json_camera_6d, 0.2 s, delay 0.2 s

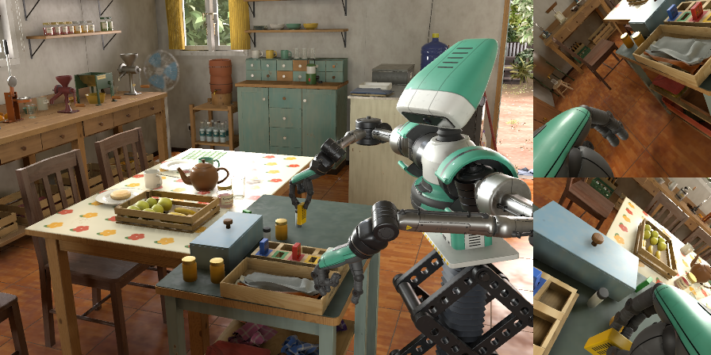R 114 90 1845, 1 95 30, -87 -14 48, 11, tips 15 31 124, 24 58 125, 6 57 125, -10 43 56, -22 42 51. L 158 249 1197, 3 95 30, 80 16 -58, 57, tips 15 -11 124, 24 -83 125, 6 -83 125, -10 -40 66, -22 -39 59. Base. Camera 1594, -2 -96 -29
{"right": {"position": [0.114, 0.090, 1.845], "rotation": [-0.499, 0.267, -0.824, -0.866, -0.139, 0.480], "gripper": 0.011, "thumb": [0.015, 0.031, 0.124], "index": [0.024, 0.058, 0.125], "middle": [0.006, 0.057, 0.125], "ring": [-0.010, 0.043, 0.056], "little": [-0.022, 0.042, 0.051]}, "left": {"position": [0.158, 0.249, 1.197], "rotation": [0.600, -0.255, 0.759, 0.800, 0.159, -0.579], "gripper": 0.057, "thumb": [0.015, -0.011, 0.124], "index": [0.024, -0.083, 0.125], "middle": [0.006, -0.083, 0.125], "ring": [-0.010, -0.040, 0.066], "little": [-0.022, -0.039, 0.059]}, "base": [0.000, 0.000, 0.000]}

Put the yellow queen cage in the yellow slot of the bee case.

{"right": {"position": [0.135, 0.120, 1.766], "rotation": [-0.434, 0.276, -0.858, -0.901, -0.118, 0.418], "gripper": 0.000, "thumb": [0.015, 0.043, 0.121], "index": [0.023, 0.052, 0.123], "middle": [0.006, 0.049, 0.122], "ring": [-0.011, 0.043, 0.056], "little": [-0.022, 0.042, 0.051]}, "left": {"position": [0.157, 0.248, 1.197], "rotation": [0.600, -0.255, 0.758, 0.800, 0.159, -0.579], "gripper": 0.057, "thumb": [0.015, -0.012, 0.124], "index": [0.024, -0.083, 0.125], "middle": [0.006, -0.083, 0.125], "ring": [-0.010, -0.040, 0.066], "little": [-0.021, -0.039, 0.058]}, "base": [0.000, 0.000, 0.001]}
